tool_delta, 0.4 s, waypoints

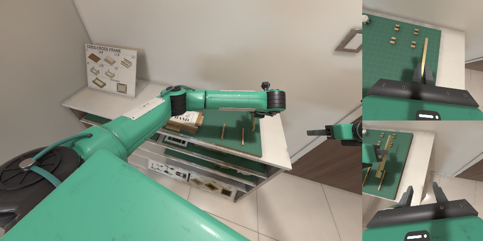R 538 411 308, -2 82 58, 100 0 3, 52. L 379 477 495, 18 80 57, 95 0 -31, 7. Base. Camera 1376, 0 74 67, 100 0 0

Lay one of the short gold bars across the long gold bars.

R500500500 L480346468499499502493 B500500500
